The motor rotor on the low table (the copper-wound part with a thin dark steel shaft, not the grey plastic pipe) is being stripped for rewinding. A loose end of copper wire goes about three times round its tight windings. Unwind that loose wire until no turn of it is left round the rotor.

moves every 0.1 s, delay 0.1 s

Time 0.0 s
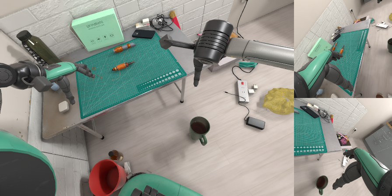C558 R529599330500600499539501592096t515488623i521606624m504606625r487607622l472604602e588544254 L425589318500600500462500408096t515512623i521394624m504394625r487393622l472396602e394579225

hold
Rm500498500
Ri498500500m500481499r500489501l500498501
Ri496500500m500456485r500458494l502476507
Ri495500500m502445462r502437467l506446496
Rm502459456r503450448l507439468
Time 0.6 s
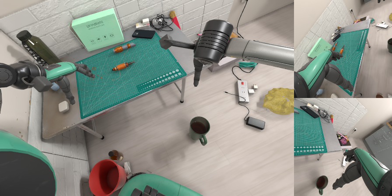C558 R529598330500600499539501592086t515488623i518605624m504572617r487577620l473589608e588544254 L425589318500600500462500408096t515512623i521394624m504394625r487393622l472396602e394579225

Ri498500500m502483469r502477457l505462455
Rl501489465
Rm500499494l500500486
Rm500500496r500500498l500501494
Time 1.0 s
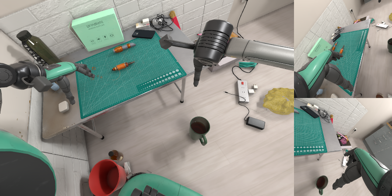C558 R529598330500600499539501592072t515488623i516605624m506544578r490539571l478538564e588544254 L425589318500600500462500408096t515512623i521394624m504394625r487393622l472396602e394579225

Rm500500497r500500498
Rr500500498 Li501500500r500511501l500502501
Rr500500498 Li502500500m501500500r500542494l502524507
Li502500500m502500500r502563467l506554496
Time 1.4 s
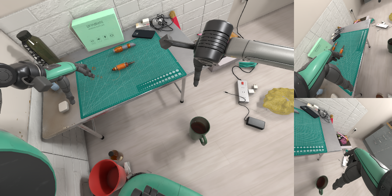C558 R529598330500600499539501592072t515488623i515605624m506544575r490539568l478539560e588544254 L425589318500600500462500408096t515512623i522395624m504394625r487401622l472398603e394579225

Rr500500498 Lr503551448l507561468
Rr500501499 Lr502523457l505538455
Rr500501499 Ll501511465
Ll500500486
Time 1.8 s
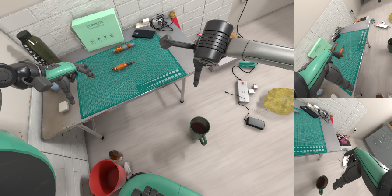C558 R529598330500600499539501592072t515488623i515605624m506544575r490540567l478539560e588544254 L425589318500600500462500408096t515512623i523394624m506394625r490461571l479462566e394579225

Li501502501r500499495l500499494
Rt500506501i500495501 L501501507500498500500t500494501i500509501m500506500
Rt500511501i500489501 L503504519500494500500t500489501i500514501m500512500
Rt500512501i500488501 L505508531500491500500t500489501i500512500m500512500
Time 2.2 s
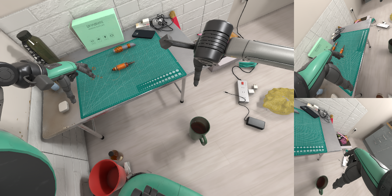C558 R529599330500600499539501592067t515491624i515602625m506544575r490540566l478539560e588544254 L426590320500600500464500407095t515509624i523401626m506397625r490460567l478461560e394579226

Rt500513500i500487500 L506511539500489500500t500488500i500504500m500512500
Rt500513500i500487500 L506514543500488501500t500494500i500504500m500505500
Rt500513500i500487500 L506516545501487501500t500498500i501500500m501500500
Rt500513500i500487500 L507518545501487501500t500493501i500505500m500503500r500500499l501500499
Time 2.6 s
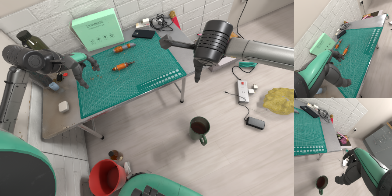C558 R529599330500600499539501592041t515508624i516584625m506544575r490540566l478539560e588544254 L428595336500600499479499402071t515496624i523410626m506410625r490460566l478461560e391578239

Rt500511500i500488500 L507519545501487500500t500498500i500501500m500502500r501500500
Rt500509500i500495500 L507521544501487500500t500495500i500502500m500503500r500500499
Rt500507500i500496500 L507523543501487500500t500490500i500504500m500505500r500500497l500500498
Rt500502500i499497500 L507524543501488500500t500502500i500499500m500501500r499500500l500500501
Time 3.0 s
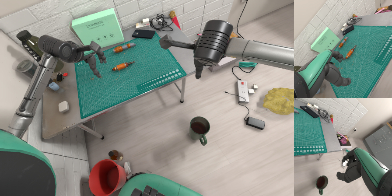C558 R529599330500600499539501592022t515521624i516573625m506544575r490540566l478539560e588544254 L431603355500600499498499400065t515492625i524412626m506412625r490460566l479461559e394577255

Rt500499500i500499500 L507525542501488500500i500499500m500499500r500500501l500500501
Rt500506499i500493499m500500499r500500499l501500499 L507526541502488501500
Rt500502500i500499500m500500499 L507527540502488501500
Rt500505499i500495499 L507526537501489500500
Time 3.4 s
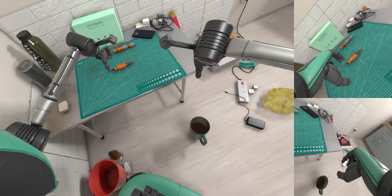C558 R529599330500600499539501592016t515525624i516568625m506544574r490540566l479539560e588544254 L433614372500600499515500401067t515494625i524412626m506412625r490460566l479461560e403580269

Rt500498500i500502500m500500501 L507524533501491500500
L506521528501492500500
L505517522501494500500
L503511514501496500500
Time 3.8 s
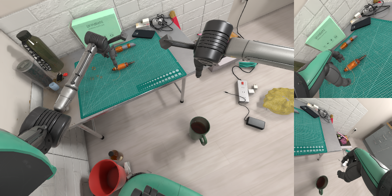C558 R529599330500600499539501592017t515524624i516569625m506544574r490540566l479539559e588544254 L435624385500600499528499404068t515495625i524412626m506412625r490460566l479461560e415581280

hold
hold
hold
L504508508500499500500t500497500i500502500m500503500
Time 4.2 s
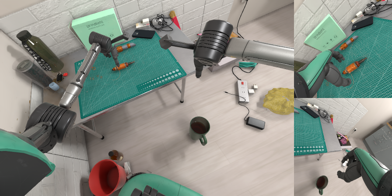C558 R529599330500600499539501592018t515524624i516570625m506544575r490540566l479539559e588544254 L435626388500600500530500405068t515495625i524412626m506412625r490460566l479461560e419580283

L508517515500498500500t500496500i500504500m500505500
L511523518500497500500t500496500i500504500m500505500
L509525515501497501500t500496500i500504500m500505500
L506525510t500496500i500504500m500505500
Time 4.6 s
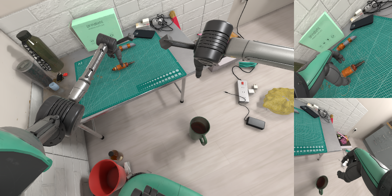C558 R529599330500600499539501592018t515524624i516570625m506544575r490540566l479539559e588544254 L439634393500600499533499406060t515491625i524416626m506417625r490460566l479461560e425579287

L502524504t500496500i500505500m500505500
L501520501t500496500i500505500m500505500
L500514501t500496500i500505500m500505500
L500508500t500496500i500505500m500505500
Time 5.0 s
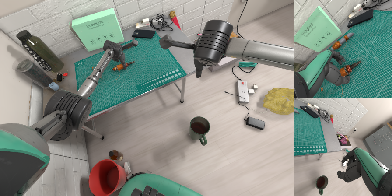C558 R529599330500600499539501592018t515524624i516570625m506544575r490540566l479539559e588544254 L440644395500600500534500406047t515486625i524423626m506424625r490460566l479461560e432578290

Lt500496500i500506500m500505500
Lt500496500i500506500m500505500
Lt500495500i500506500m500505500
L500499500t500495500i500506500m500505500
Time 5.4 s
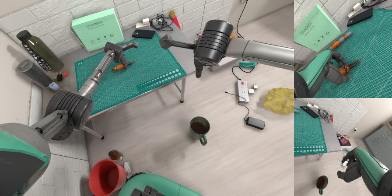C558 R529599330500600499539501592018t515524624i516570625m506544575r490540566l479539559e588544254 L440645395500600500534500406038t515482625i524429626m506429625r490460566l479461560e432578290

Lt499500500i500506500m500505500
Lt500502500i500506500m500505500
Li500501500m500505500
Lm500505500
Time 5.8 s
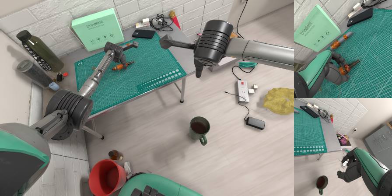C558 R529599330500600499539501592018t515524624i516570625m506544575r490540566l479539559e588544254 L440645395500600500534500406031t515481625i524436626m506436625r490460566l479461560e432578290

Lm500505500
Lt500493499i500504499m500502499
Lt501485497i499508498m500504497r500500498l500500498
Lt502478495i499511497m500507496r500500497
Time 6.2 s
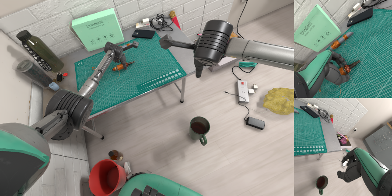C558 R529599330500600499539501592018t515524624i516570625m506544575r490540566l479539559e588544254 L440645395500600500534500406028t515481625i524436625m506438626r490460566l479461560e432578291

Lt502479495i498510497m500509496l501500497
Lt502479495i498511497m499510496r500500497
R502498501499502503500 L500494500r500500497l501499497
R504498503498504507500 L501488500500500499500r500500497
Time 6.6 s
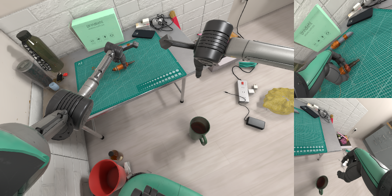C558 R529599330500600499539501592018t515524624i516570625m506544575r490540566l479539559e588544254 L440645395500600500534500406025t515478624i523437625m506439625r490460562l479461556e432578290

R506498505498507510500 L502481499499499498500m500509496r500500497l500500498
R507498505497509512500 L505476498499497497500r500500497l500500498
R507497507497510514500 L509471498498494495500
R507498508496510515500 L513469497497491492500t501479495r500499498l500499498
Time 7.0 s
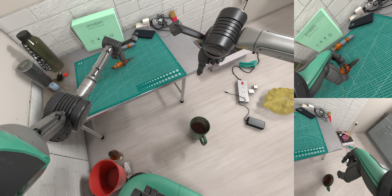C558 R531598332485599496548511587018t515524624i516570625m506544575r490540566l479539559e589545253 L441637395503600499537498407025t515478624i523438625m506439625r490460559l479460553e431578290

R505498508496511516500 L516468497496490490500
R505499509496511516500 L516471496496490490500
R503499509496511516500 L516473496496490490500r499499499l500499499
R502499509496511516500 L515476496496490490500e504496505
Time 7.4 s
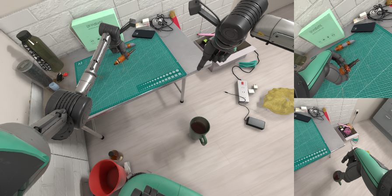C558 R532597335462592494556528578018t515524624i516570625m506544575r490540566l479539559e590548251 L448625393517598496549488414025t515478624i523438625m506439625r490459557l479459552e432577291

R500499509496511516500 L516477497497490490500e505495505
R499500510496511516500 L517480496496489490500r500499499e508496505
R498500511497511516500 L519481495496488489500
R497501510497511516500 L520483494495488488500
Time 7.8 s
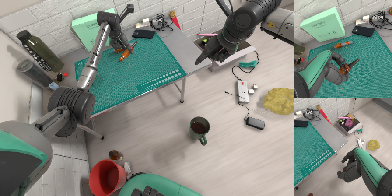C558 R531597340441581497559546566018t515524624i516570625m506544575r490540566l479539559e589551251 L456616392532594495559475423025t515478624i523438625m506439625r490458556l478458551e434576292

R496500511496510516500 L520483495495488487500
R494501511496510516500 L521484494495487487500
R493501511496511515500 L521487494496486487500
R492502511496511515500 L522489494495487487500
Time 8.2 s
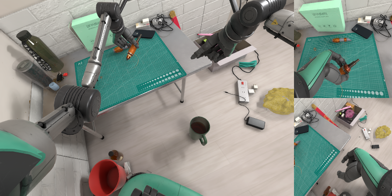C558 R528597345424565503556563554018t515524624i516570625m506544575r490540566l479539559e587554251 L465610389550586496566459437025t514478624i523438625m506439625r490458556l478458551e439576294

R492502511497510515500 L522491494495487487500
R490502511497510515500 L522492494495487487500
R489502512496511515500 L523494493495487486500
R487502513496511515500 L522494493496487486500
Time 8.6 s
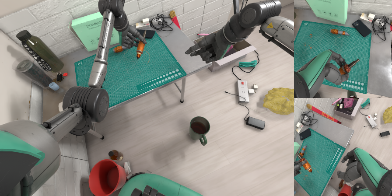C558 R524597350413548512548577542018t515524624i516570625m506544575r490540566l479539559e583558252 L474606387566575502567443453025t514478624i523438625m506439625r490458556l478458551e445576293

R486503513496511516500 L521497493496487487500e508505495
R484503513497511516500 L519498494495488488500e502504496
R485503513497510515500 L517499495496490490500e498503497
R485502512497509513500 L514500495497492492500t503480495r500499500e496503497
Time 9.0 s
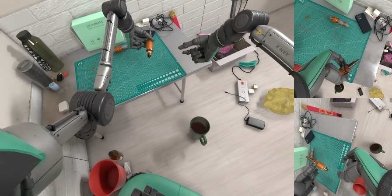C558 R518598356407528524535588531018t515524624i516570625m506544575r490540566l479539559e577561253 L483605385577563511562428469025t514478624i523438625m506439625r490458556l478458551e449579291

R487502510497508511500 L510499496498494494500e498503497
R489502507498506508500 L506499498498496496500e501502498
R494501504499504505500 L503499499499498497500e502501499
hold
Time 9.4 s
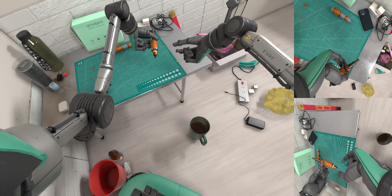C558 R513598360407516533525594525018t515524624i516570625m506544575r490540566l479539559e571564255 L488605384581557515559423476025t514478624i523437625m506439625r490457556l478458551e448580290

hold
L500499499
hold
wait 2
R495504500t500504500i499497500
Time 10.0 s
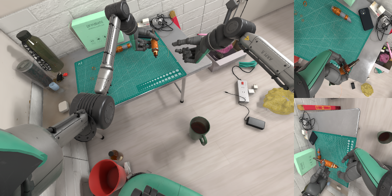C558 R512598361407515534524594524018t515524624i516570625m506544575r490540566l479539559e571564255 L488605384581556515558422476025t514478624i523437625m506439625r490457556l478458551e448580289

R490509500
R487511501
R486508502t500500501
R488504503t500506499i501494499m500500499 Lt504480495i499511496
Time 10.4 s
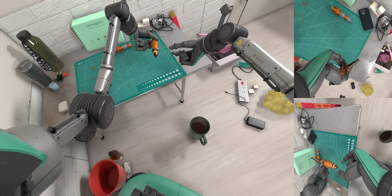C558 R508602361407515534524594524013t515527624i515567625m506544574r490540566l479539559e567565256 L488605384581556515558422476025t514478624i523437625m506439625r490457556l478458551e448580290

R490501503t500501500i500499500m500500499
R495500502t500504499i500497500
Rt501511497i501491497m500500498r500501498l500500498
Rt500500501i500500501m500500501r500500501l500500501
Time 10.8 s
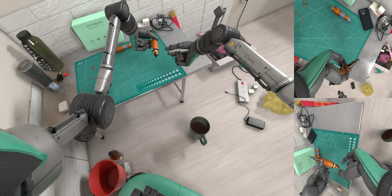C558 R505603362407515534524594524008t515531624i515564625m506543573r490540566l479539559e565564257 L488605384581556515558422476025t515478624i524438625m506439625r490457556l478458551e448580290

Rt501505499i501495499m500500499r500500499l500500499
Rt499493502i499505502m500500502r500500501l500500501
hold
Rr500500501
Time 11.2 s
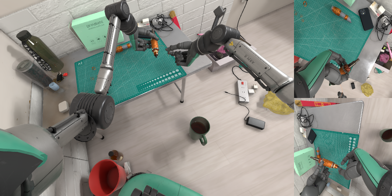C558 R505603362407515534524594524005t515533624i516562625m506543574r490540565l479539559e565564257 L488605384581556515558422476025t515478624i524438625m507439625r490457556l478458551e448580290

R500498499
hold
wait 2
R500498500t500506500i500495500
R501497499
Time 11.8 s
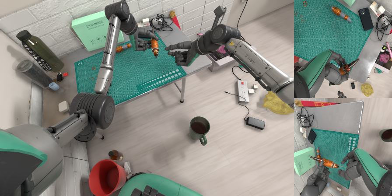C558 R505603362407515534524594524010t515529625i515564626m506543575r490540566l479539559e565564257 L488605384581556515558422476025t515478624i524438625m507439625r490457556l478458551e448580290

Rt500506500i500494500
Rt500506500i501494500
Rt500505500i501494500
Rt500505500i501494500
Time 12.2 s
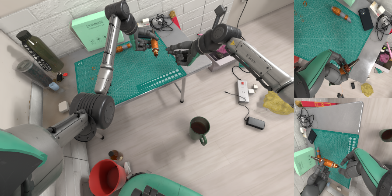C558 R505602362407515534524594524000t515536625i516558626m506543575r490540566l479539559e565564256 L488605384581556515558422476025t515478624i524438625m507439625r490457556l478458551e448580290

Rt500504500i500495500
Rt501506498i501493498m500500499r500500499l500500499
Rt500508497i501492497m500500497r500500497l501500497
hold
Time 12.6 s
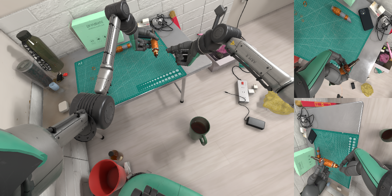C558 R505602362407515534524594524000t515541625i516552626m506543574r490540565l478539559e565564256 L488605384581556515558422476025t515478624i524438625m507439625r490457556l478458551e448580290

Rt500507498m500500497r500500497
Rm500500497r500500497l500501498
Rm500500497
Rm500500497r500501498l500501498
R499498499m500500497r500501498
R493491494m500501498 L500499500m499508497
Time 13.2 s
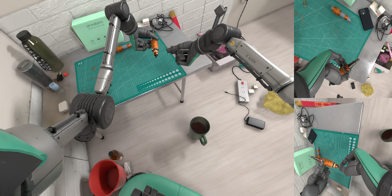C558 R505602362407515534524594524000t515542624i516552626m506544569r490540561l479540555e565564256 L488605384581556515558422476025t515478624i524438625m507439625r490457556l478458551e448580290

R485484488r500501499l500500499 L500498501
R473482483 L500498501
R463485482 L500498501
R456496483 L500499501
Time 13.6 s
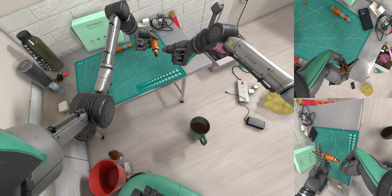C558 R499597358407515534524594524000t515542624i516552626m506544567r490541559l478540554e568565255 L488605385581556515558422476025t515478624i524437625m506439625r490457556l478458551e448580290

R455508486 L500499502
R458523490e480504504 L500499502
R467535494500499500500e482498506 L500498502
R481544497e486496506
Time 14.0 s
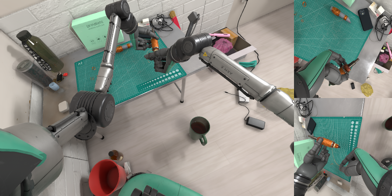C558 R481600352407515534524594524000t515542624i516552626m506544567r490542559l478540553e562567255 L488605385581556515558422476025t515478624i524437625m506439625r490457556l478458551e449579291

R496548498e489497504 L500498501
R514546498e497501500 L501499502
R529539498
R541528494 L500499501
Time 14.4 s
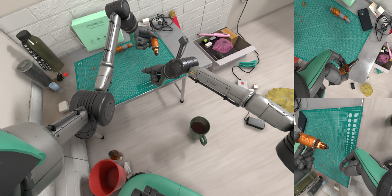C558 R478619351407515533524594525000t515542624i516552626m506544567r490542559l478540553e558566257 L488604386581556515558422476025t515478624i524437625m506439625r490457556l478458551e449578291

R546514490 L500499501
R545495486 L500498501
R539479482 L500498501
R525466478 L500498501
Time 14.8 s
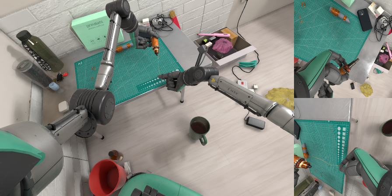C558 R496626347407515533524594524000t515542624i516552626m506544567r490542559l478540553e570569251 L488605387581556515558422476025t515478624i524437625m506439625r490457556l478458551e449578292

R509459476 L500499501
R489459476 L500499501
R473465478 L500499502
R460480481
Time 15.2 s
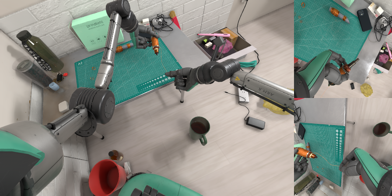C558 R501611338407516534525594524000t515542624i516552626m506544567r490542559l478540553e586564246 L488605388581556515558422476025t515478624i524437625m506439625r490457556l478458551e449577292

R454495486 L500498501
R456514491 L500498501
R464529496500500501500 L500498502
R480542498
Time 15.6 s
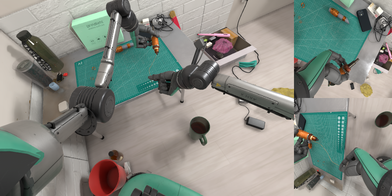C558 R484608332407516533525594524000t515542624i516552626m506544567r490542559l478540553e580565249 L488604388581556515558422476025t515478624i524437625m506439625r490457556l478458551e450577293

R496547500 L500499501
R516544500 L500499501
R530536497
R542521493 L500498501
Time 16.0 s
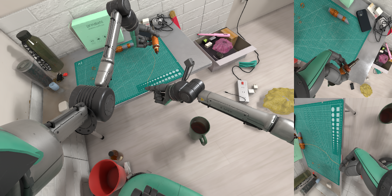C558 R481626332407515533523594524000t515542624i516552626m506544567r490542559l478540553e573572248 L489604389581556515558422476025t515478624i524437625m506439625r490457556l478458551e450576293

R546505489 L501498501
R543487485 L501498501
R534473480 L500499501
R517462477 L500499501
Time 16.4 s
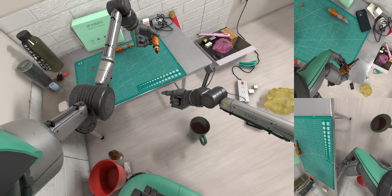C558 R498630328407515533524594524000t515542624i516552626m506544567r490542559l478540553e585571240 L489604390581556515558422476025t515478624i524437625m506439625r490457556l478458551e450575294

R499457476 L500498502
R480462478
R466472480 L500499501500500501500
R456489484 L500500501
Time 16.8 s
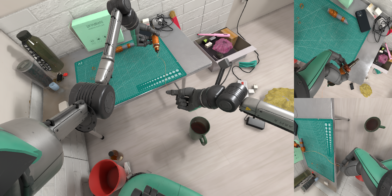C558 R500615319407515534524594524000t515542624i516552626m506544567r490542559l478540553e595566235 L489604390581556515558422476025t515478624i524437625m506439625r490457556l478458551e450574295

R453505489 L500499502
R460523494
R471536497 L500498501
R489545499e482514500 L500498501
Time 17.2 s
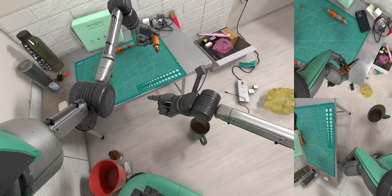C558 R483616314407515533524594524000t515542624i516552626m506544567r490542559l478540553e586573238 L489604391581557515559423476025t515478624i524437625m506439625r490457556l478458551e450574295

R506546500 L500498501
R525540499 L500498501
R537530496 L500498501
R545512492 L501498501
